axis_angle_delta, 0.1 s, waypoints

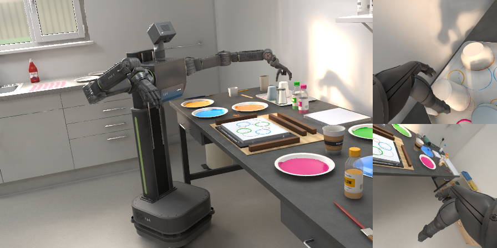R 443 -468 252, 0 0 -100, 100 0 0, 81, tips 13 -10 103, 18 89 104, 3 90 105, -11 90 102, -24 88 86. L 461 739 126, 0 0 -100, -75 -66 0, 77, tips 13 5 104, 19 -84 105, 5 -85 105, -8 -34 55, -18 -33 50. Base. Camera 1648 -1590 645, -64 71 -29, 76 65 -9

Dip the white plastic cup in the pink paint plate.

right position: 0.0 0.0 0.0; rotation: 0.29 -0.96 -0.03 0.1
left position: -0.1 0.0 -2.0; rotation: 0.15 -0.94 -0.30 0.2; gripper: 6.6; thumb: 0.0 -0.6 0.0; index: 0.0 0.6 0.0; middle: 0.0 0.4 0.0; ring: 0.0 0.0 0.0; little: 0.0 0.0 0.0
base: 0.0 0.1 0.0
